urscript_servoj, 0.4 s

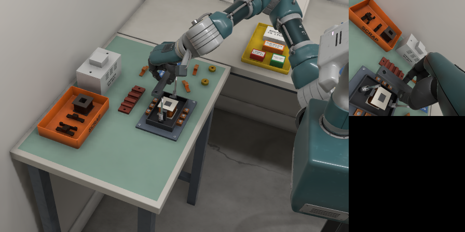R joints 127 57 -108 125 74 -89 71, 481 -204 157, -2 -20 -98, 99 -17 2, 7, tips 15 30 124, 16 60 125, 6 44 63, -10 41 57, -22 41 51. Torso joints 528. Base. Camera 294 740 977, 11 -70 -71, -97 -22 7
servoj([2.2120, 1.0000, -1.8885, 2.1867, 1.2854, -1.5598, 1.2350])
rq_move(236)
set_thumb([0.015, 0.030, 0.124])
set_index([0.016, 0.060, 0.125])
set_middle([0.006, 0.044, 0.063])
set_ring([-0.010, 0.041, 0.057])
set_little([-0.022, 0.041, 0.051])
set_torso([0.528])
set_base([0.000, 0.000, 0.0000])

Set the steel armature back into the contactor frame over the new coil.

servoj([2.2086, 1.0769, -1.8946, 2.2466, 1.2644, -1.5697, 1.2179])
rq_move(255)
set_thumb([0.016, 0.044, 0.120])
set_index([0.018, 0.046, 0.121])
set_middle([0.006, 0.045, 0.062])
set_ring([-0.010, 0.042, 0.056])
set_little([-0.022, 0.042, 0.050])
set_base([0.000, 0.000, -0.0002])
